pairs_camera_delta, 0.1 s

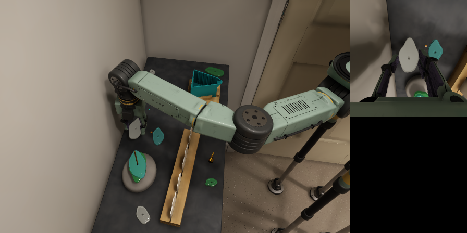R -140 34 954, 0 60 80, 99 11 -8, 47. Camera 840, 0 -60 -80

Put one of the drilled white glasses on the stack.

position x=+2 y=-13 z=-54 rotation rx=+0.0 ry=-4.2 rz=-5.6 grip=-5
